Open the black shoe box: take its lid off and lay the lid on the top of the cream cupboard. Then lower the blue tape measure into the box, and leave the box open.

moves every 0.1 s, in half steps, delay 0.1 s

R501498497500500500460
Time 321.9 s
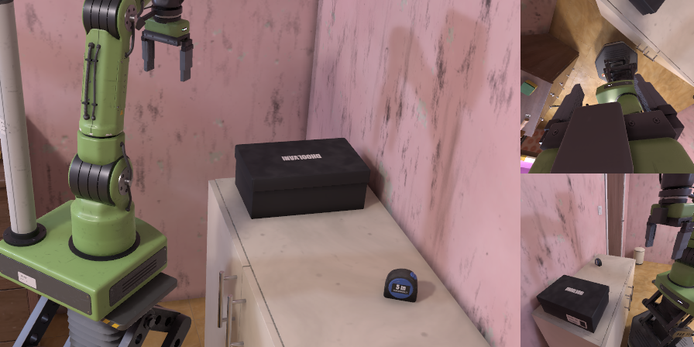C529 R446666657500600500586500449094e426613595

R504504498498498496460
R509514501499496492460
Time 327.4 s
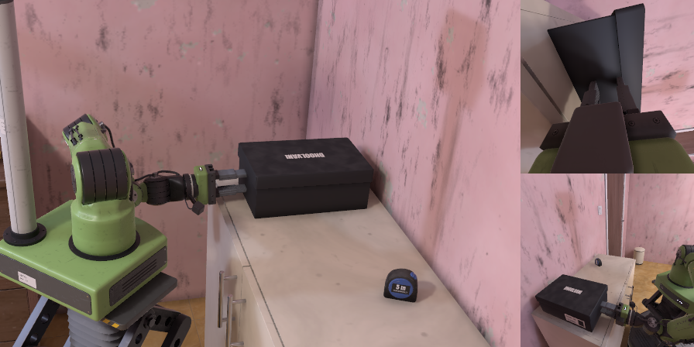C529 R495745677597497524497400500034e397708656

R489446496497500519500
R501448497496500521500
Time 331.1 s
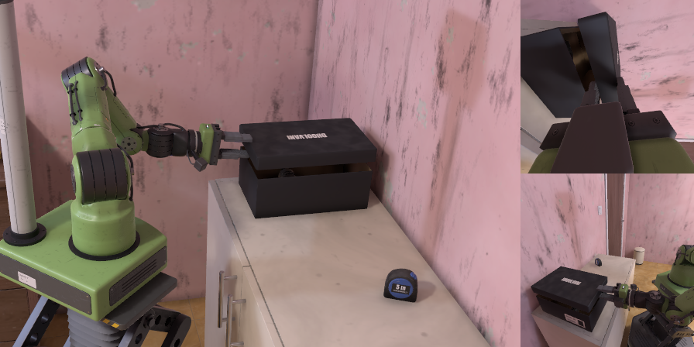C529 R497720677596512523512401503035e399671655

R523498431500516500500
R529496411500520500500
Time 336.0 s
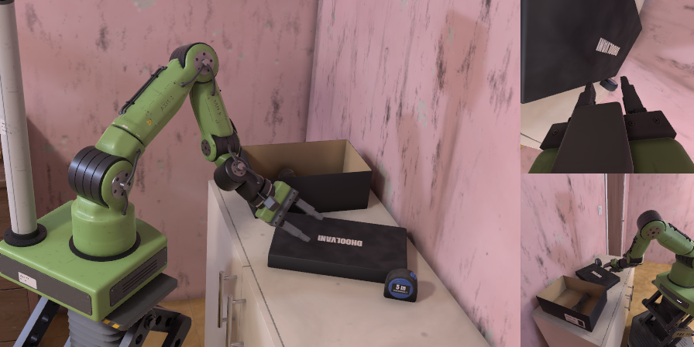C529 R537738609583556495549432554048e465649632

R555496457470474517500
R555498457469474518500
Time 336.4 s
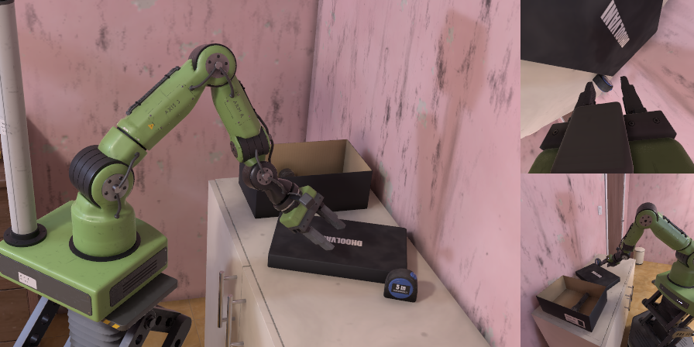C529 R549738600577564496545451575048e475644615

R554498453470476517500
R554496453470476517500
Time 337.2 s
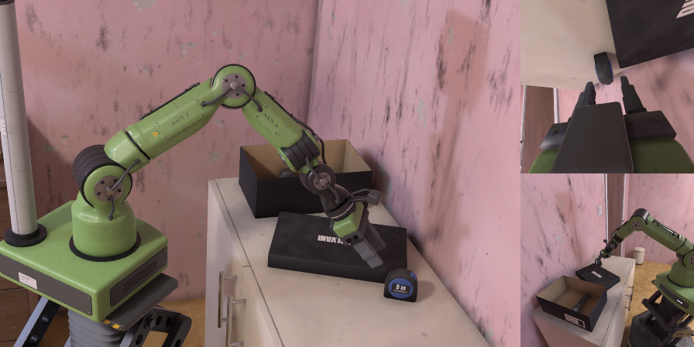C529 R571738583564576489524494597048e486651603

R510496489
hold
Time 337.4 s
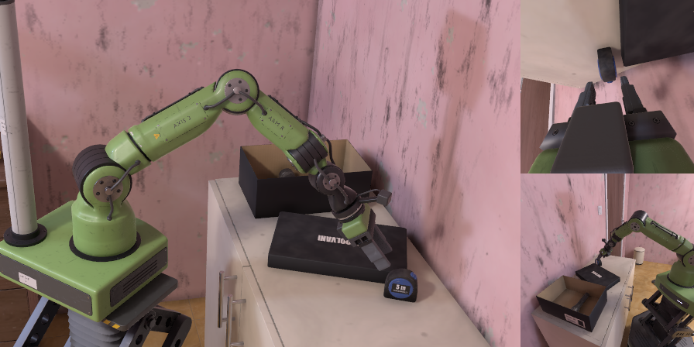C529 R574738581562578488520499598048e488653602

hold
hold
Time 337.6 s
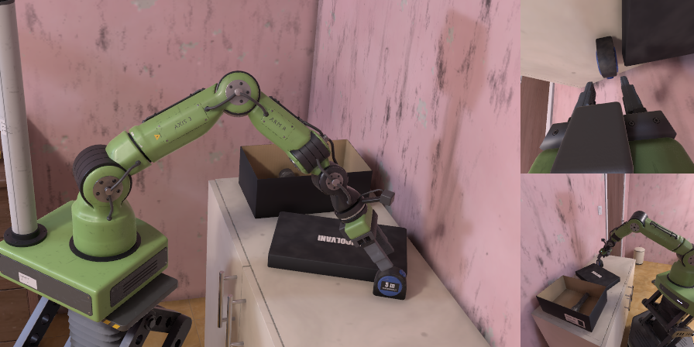C529 R574738581561578488520500598048e488653602

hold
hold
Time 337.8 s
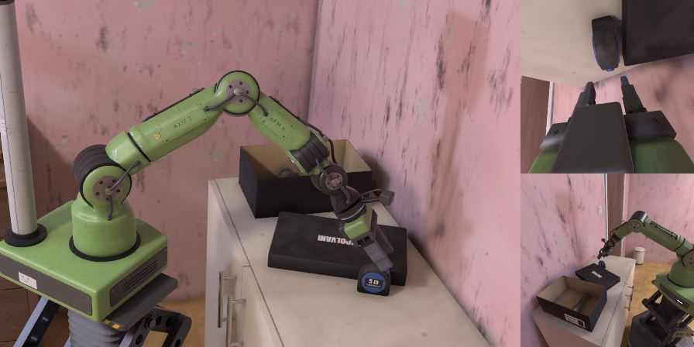C529 R574738580561578488520500598048e488653602

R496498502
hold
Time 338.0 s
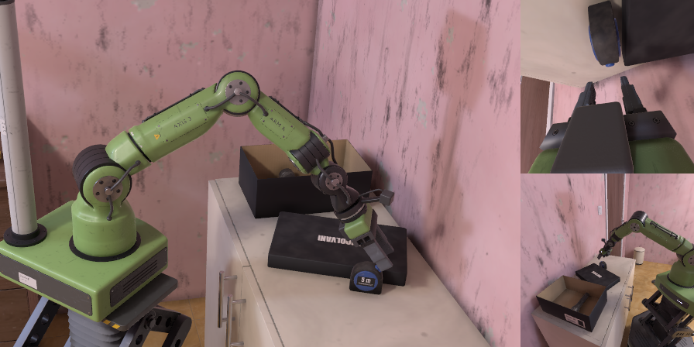C529 R574738581561578488520500598048e488653602

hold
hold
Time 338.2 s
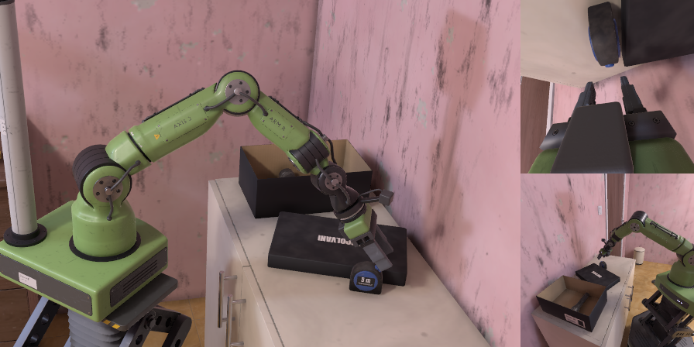C529 R574738581561578488520500598048e488653602

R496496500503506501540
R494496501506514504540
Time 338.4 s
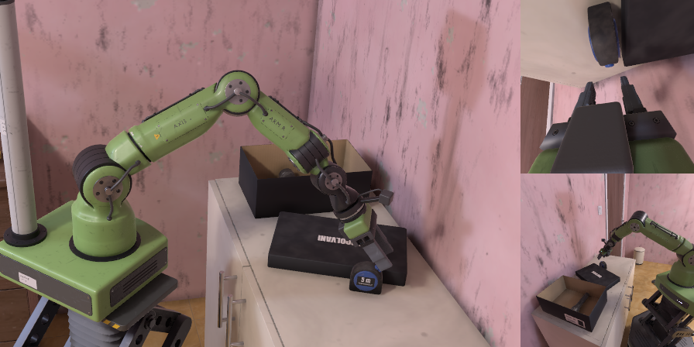C529 R574738581561578488520500598048e488653602

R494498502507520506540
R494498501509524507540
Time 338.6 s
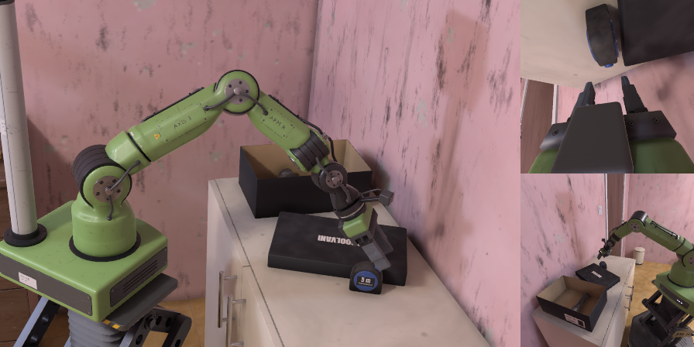C529 R573738581559580485528497596065e488653602

R493498499512528508529
R491498499515534509500
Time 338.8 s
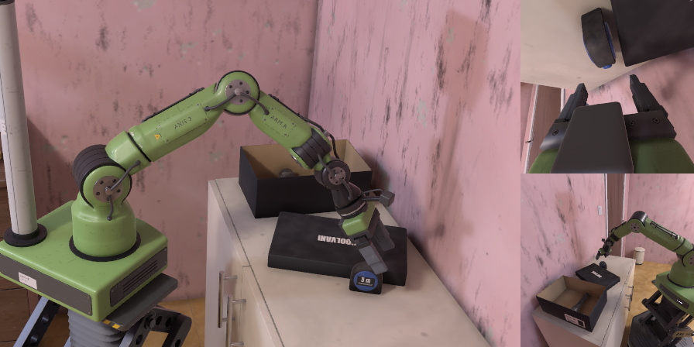C529 R573738581556581484534495594086e488653602

R491498499516536511500
R492498501516536511500
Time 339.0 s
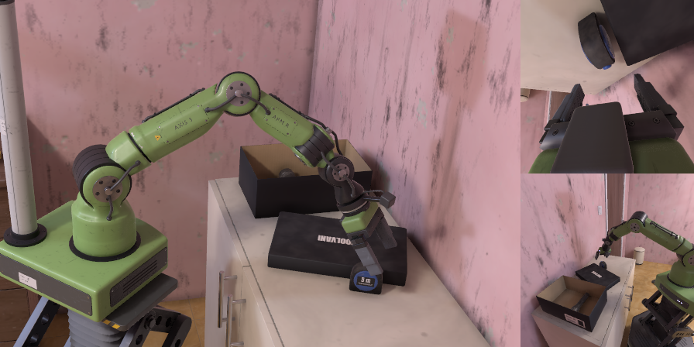C529 R572738581549585481549491587094e488654602

R491498499516536511500
R489498500516536511500
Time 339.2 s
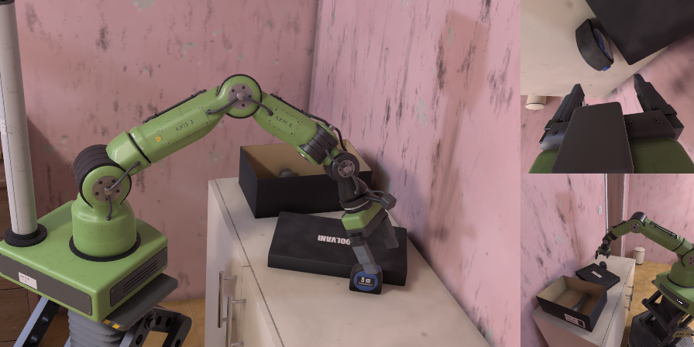C529 R571738581545587480557489581094e489654601

R489498500516536511500
R490498502515536509500
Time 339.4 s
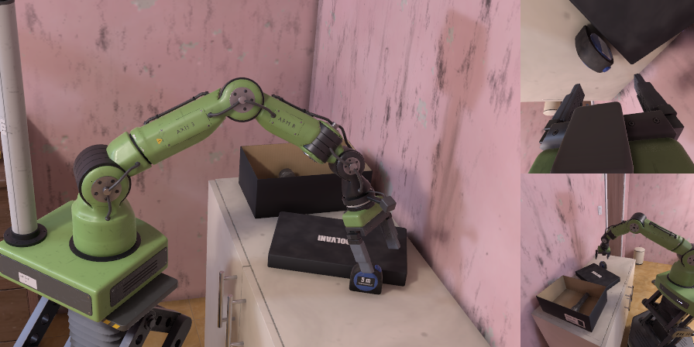C529 R570738581539590479568487572094e490655599

R490500502515536509500
R491498504516536511500
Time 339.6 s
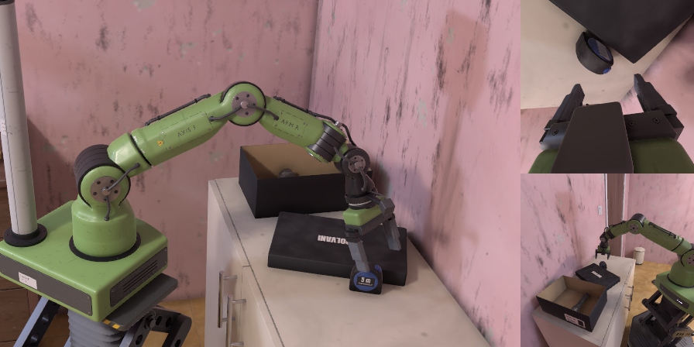C529 R570738582533592480577486562094e491656598

R490498502516536511500
R491498504516536511500
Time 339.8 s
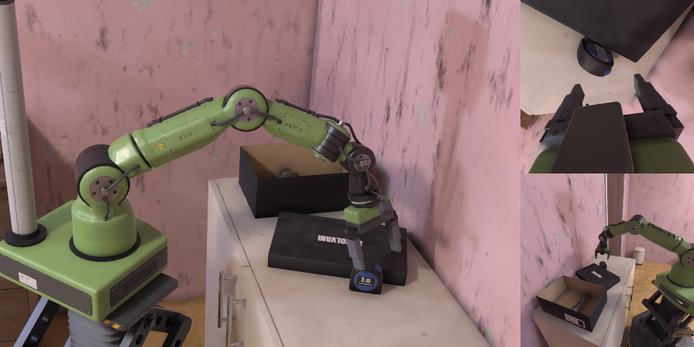C529 R569738582527594481585486551094e492658596

R491498504516536511500
R491498504516536511500
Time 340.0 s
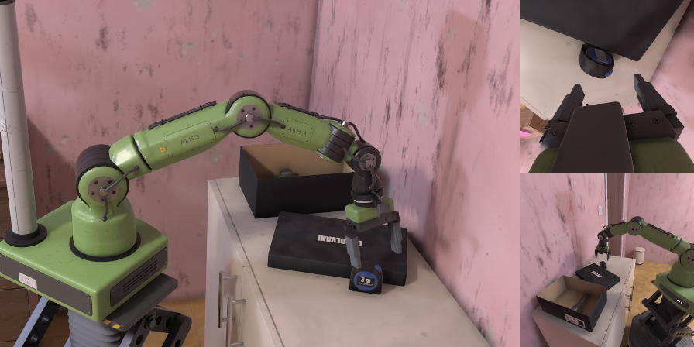C529 R568738583521596483591487539094e494660593

R491496504516536511500
R491496504516536511500
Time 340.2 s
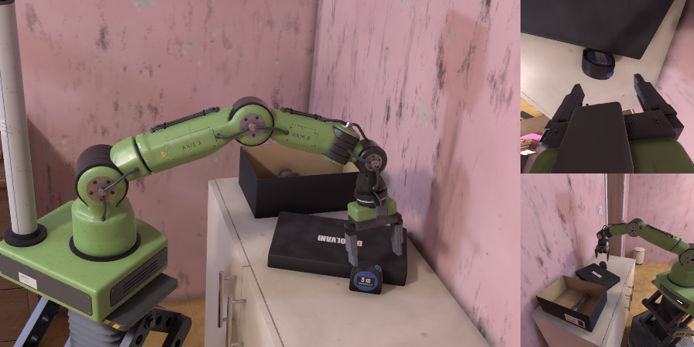C529 R567738583515598486596489526094e495663590

R491496504516536511500
R491500504516536511500
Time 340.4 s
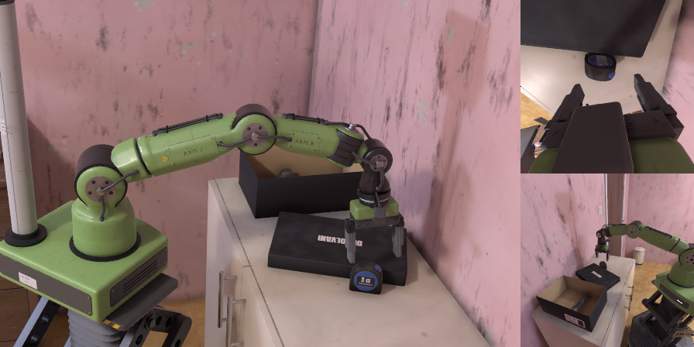C529 R567738583510599489599492513094e497666588

R492504506515536509500
R492510506515534509500
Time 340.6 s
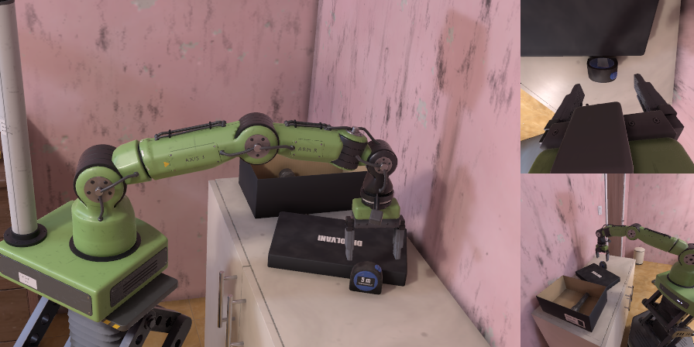C529 R566738584504600495600496497094e499672585

R493528503511524506500
R494550502506514504500
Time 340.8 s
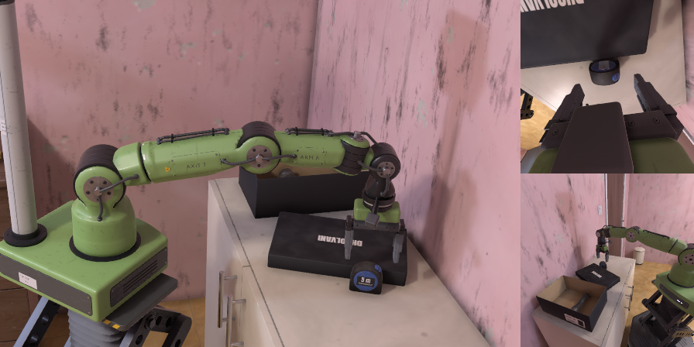C529 R565740585501600498599498488094e499674584

R496560500503506503500
R496560502
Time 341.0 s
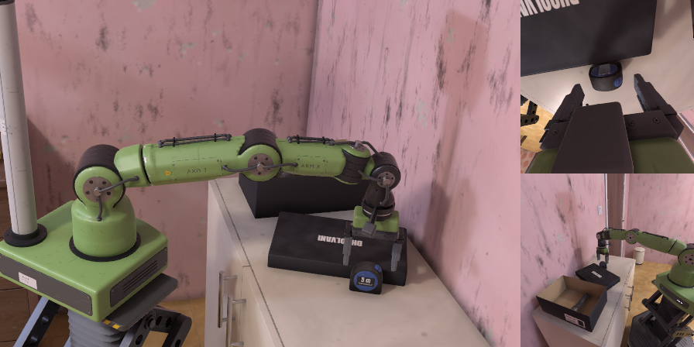C529 R565746585500600500599500484094e500678583

R497550499
R497536499499500498500
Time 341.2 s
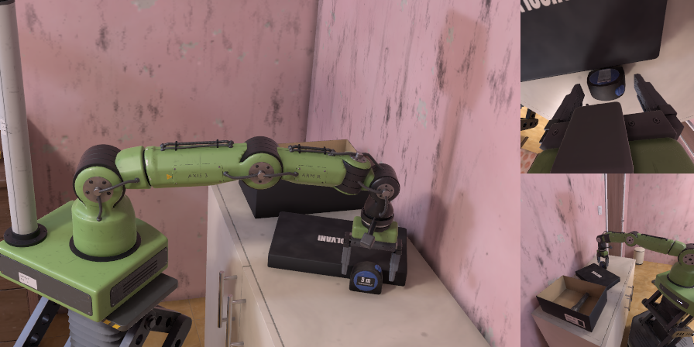C529 R565752585499600500599501484094e501682583

R497518499
hold
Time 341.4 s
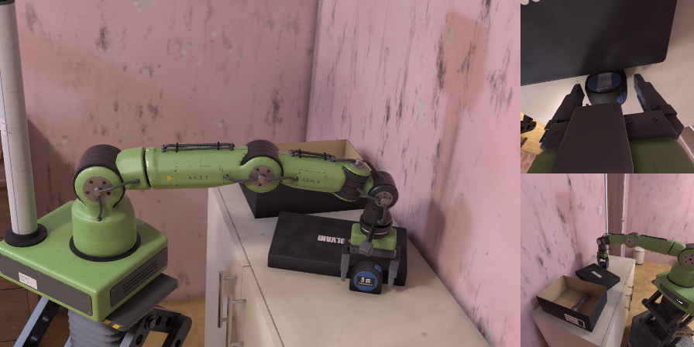C529 R565756585500600500599500484094e501684583

hold
R499496498500500500467
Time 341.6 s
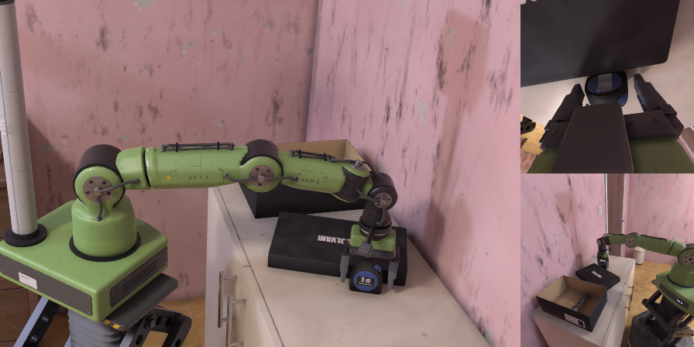C529 R565756585500600500599500484094e501684583

hold
hold
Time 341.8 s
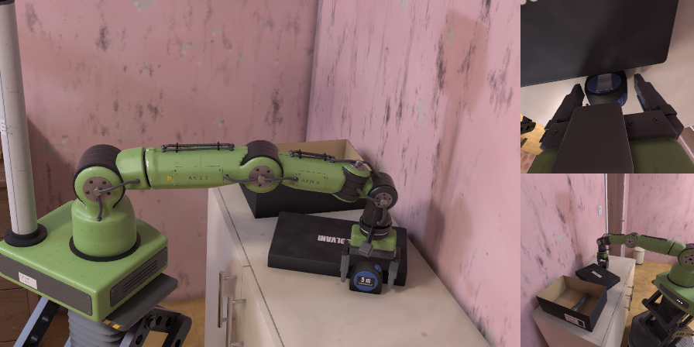C529 R565756585500600500599500484088e501685583

hold
hold
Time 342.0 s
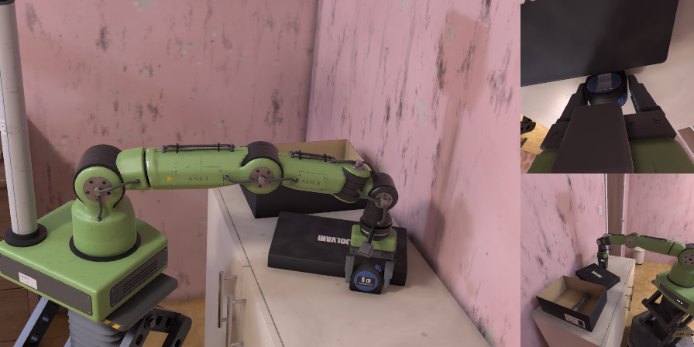C529 R565756585500600500599500484071e501685583

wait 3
R492484501
R487468501
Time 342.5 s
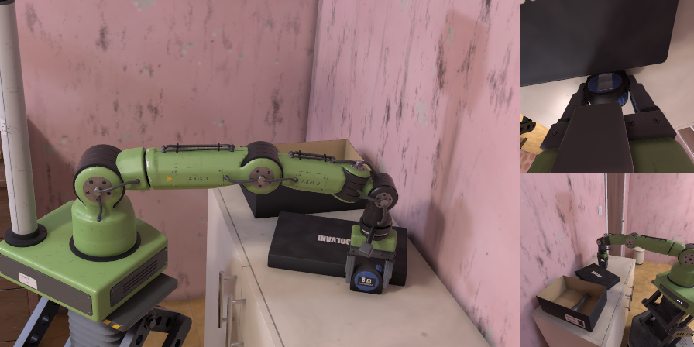C529 R565756585500600500599500484071e501684583

R478438501
R467414504
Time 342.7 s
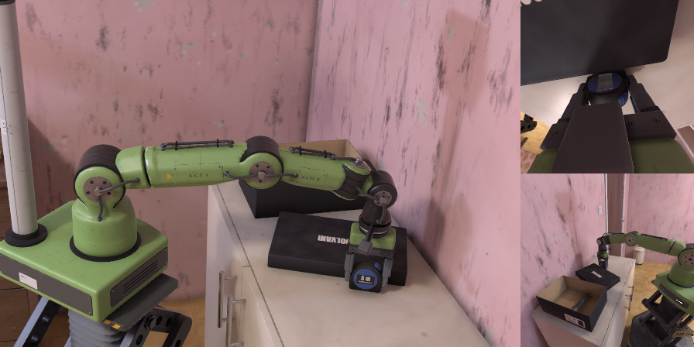C529 R564754585500600500599500484071e501681583

R459402520500506500500
R455408541500512500500
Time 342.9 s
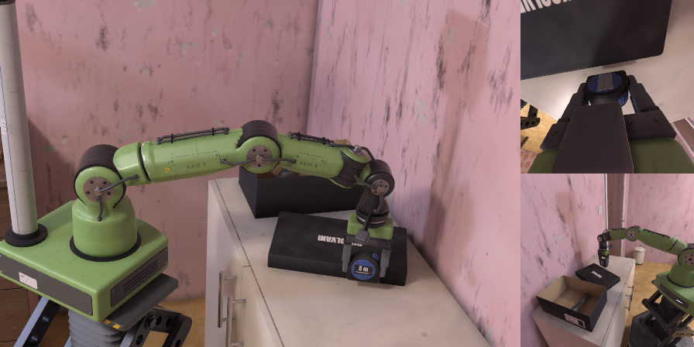C529 R562746585500600500599500484071e498670583

R454424570500518500500
R455438592500524500500
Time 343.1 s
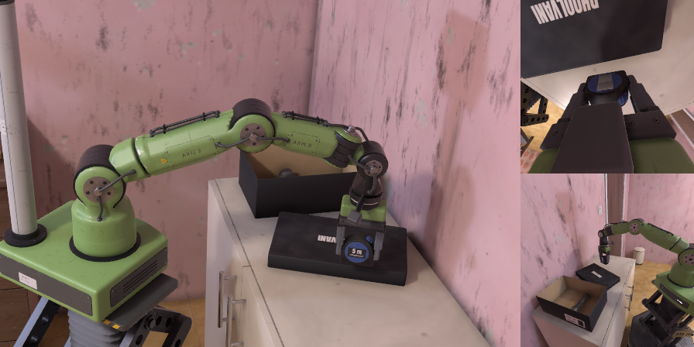C529 R557737589500600500598500480071e494660585

R456448604500528500500
R456452604500528500500
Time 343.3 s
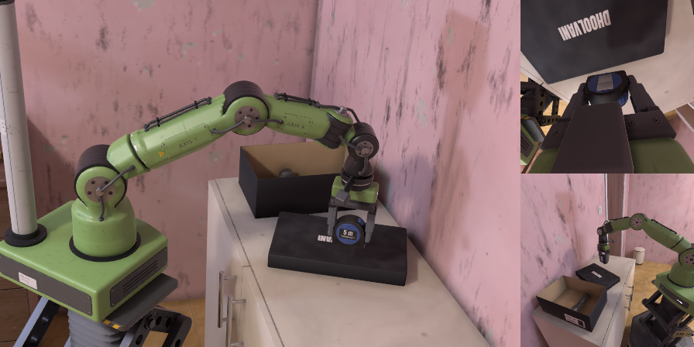C529 R553731598500600500596500472071e491653589

R456454604501528502500
R456458604501528502500
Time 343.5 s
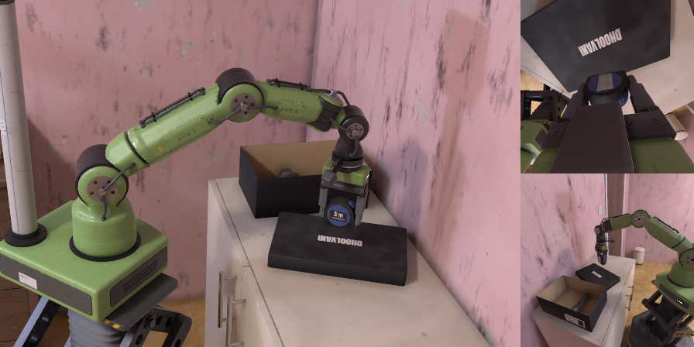C529 R548726608501600500593499462071e487649594

R454464605500530500500
R450468606500530500500
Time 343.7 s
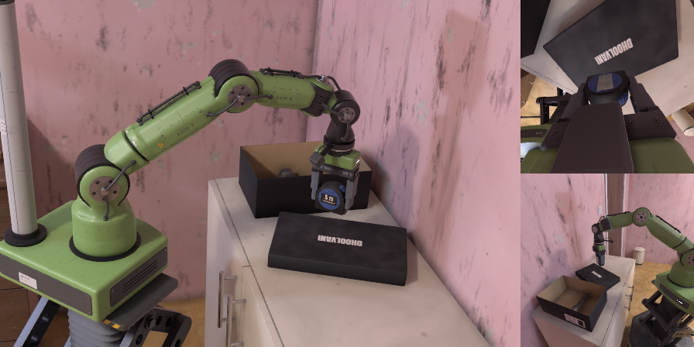C529 R544722619500600500588500453071e485647599

R448472607500528500500
R446476606500528500500
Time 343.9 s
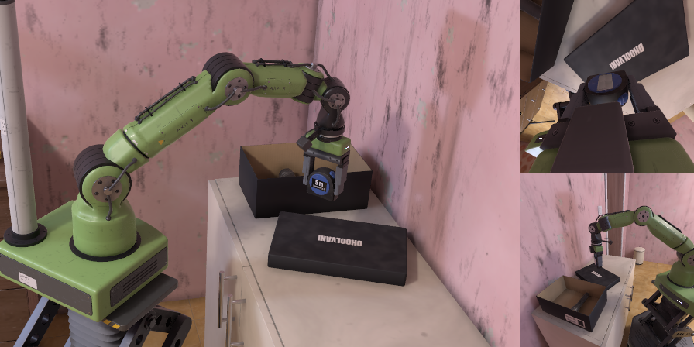C529 R539720630500600500583500444071e482646605

R445484604500528500500
R443488605502528499500
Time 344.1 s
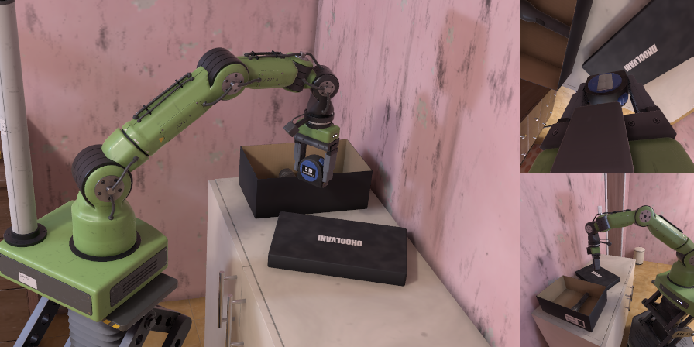C529 R534717641500600500577500436071e479646611

R443492605502528499500e474526572
R440494604500528500500
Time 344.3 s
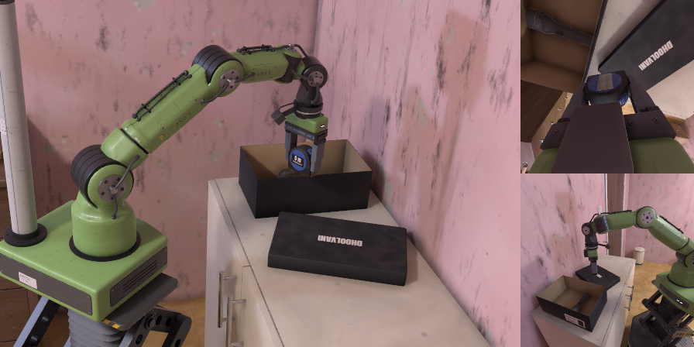C529 R528716652500600500569500428071e476647617

R440498604500528500500
R444506598500528500500
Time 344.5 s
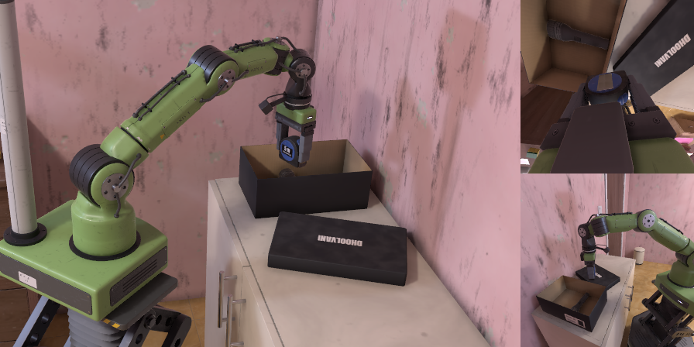C529 R522716663500600500562500421071e473650625

R456528574500522500500
R470556548500514500500
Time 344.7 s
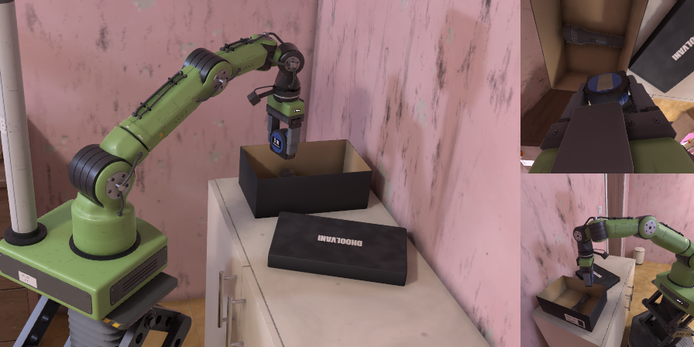C529 R516717673500600500554500416071e469655633

R487574521
R497582503
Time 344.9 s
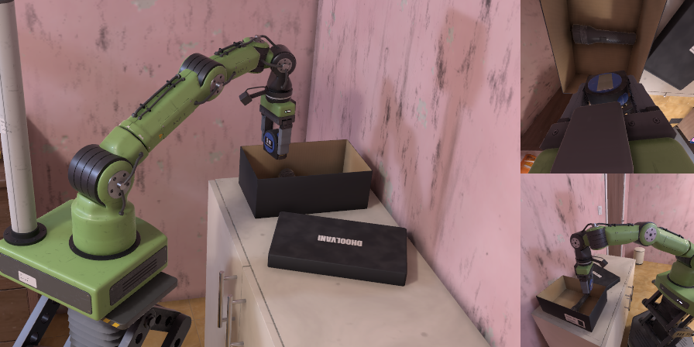C529 R513722679500600499549499413071e468660637

R500584496
R500582496
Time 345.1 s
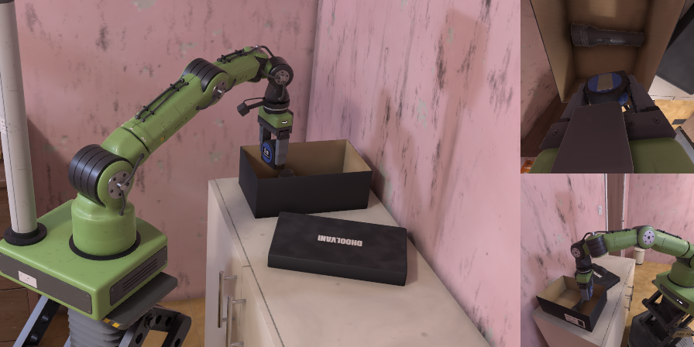C529 R512731680500600499548499412071e469662637

R499576498
R499568498
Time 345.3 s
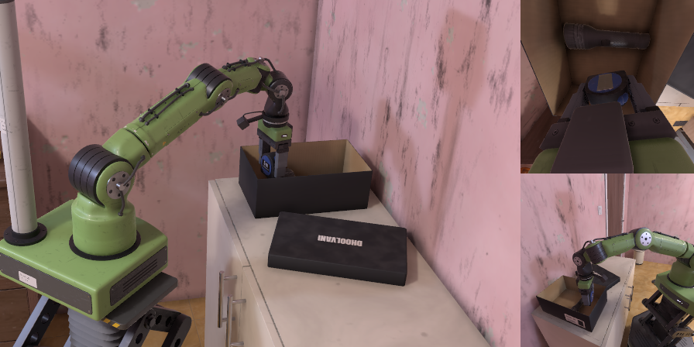C529 R513740680500600499548499412071e472666637

R498550496
R498532496
